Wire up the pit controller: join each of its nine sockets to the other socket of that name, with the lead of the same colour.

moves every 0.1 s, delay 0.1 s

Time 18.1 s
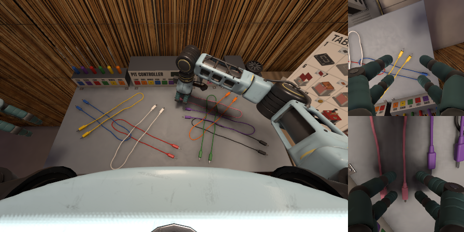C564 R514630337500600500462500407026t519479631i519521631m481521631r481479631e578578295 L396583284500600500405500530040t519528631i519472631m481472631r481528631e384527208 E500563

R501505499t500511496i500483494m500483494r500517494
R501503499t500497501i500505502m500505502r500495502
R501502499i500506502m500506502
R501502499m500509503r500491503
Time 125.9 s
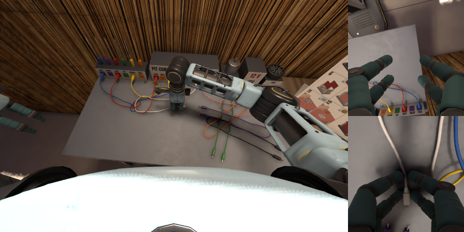C564 R505633328500600499502501600006t518489631i519511632m481514631r481487631e574581295 L398584286500600500405500531041t518528631i519472631m481472631r481528631e379539212 E500563

Rt500506500i500494500
Rt500506499i500494499m500500499
R501500499t500507499i500493499r500501499
Rt500517491i500475485m500476488r500525487
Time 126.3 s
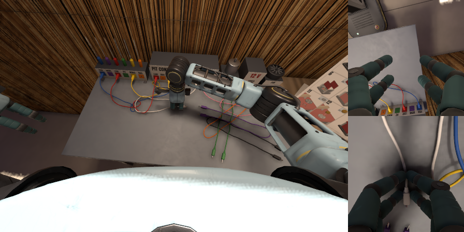C564 R506633328500600499502501600000t518493632i519507633m481514631r481487632e574581295 L398584286500600500405500531041t518528631i519472631m481472631r481528631e379539212 E500563

Rt500530478i500457463m500457469r500543467
Rt500538465i500450440m500450449r500550447
Rt500537467i500451442m500451450r500549448
hold
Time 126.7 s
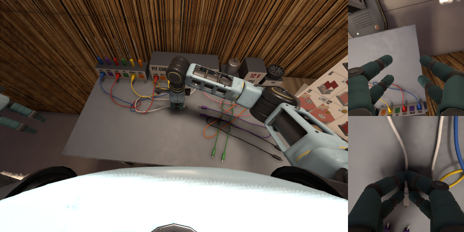C564 R506633328500600499502501600000t518496631i519505632m481511630r481490631e575581295 L398584286500600500405500531041t518528631i519472631m481472631r481528631e379539212 E500563

hold
R501488499
R502475499
R507460500501496500500
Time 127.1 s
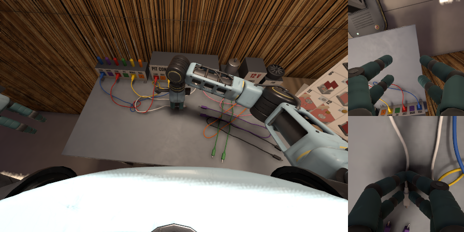C564 R506631328500600499502501600000t518496631i519505632m481511630r481490631e575581295 L398584286500600500405500531041t518528631i519472631m481472631r481528631e379539212 E500563

R515454500500491500500
R533464500500486500500
R550479501500483500500e541486492
R562491501500481500500e550488484
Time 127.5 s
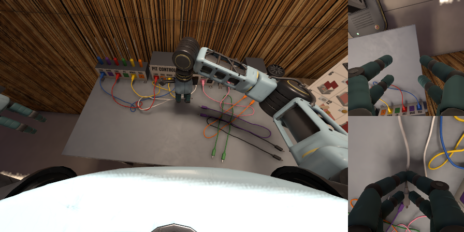C564 R513617328500600500490500599000t518496631i519505632m481511630r481490631e580576296 L398584286500600500405500531041t518528631i519472631m481472631r481528631e380539212 E500563

R565497501499479500500
R565500501499477499500
R565500502499476499500
R565500502500475499500
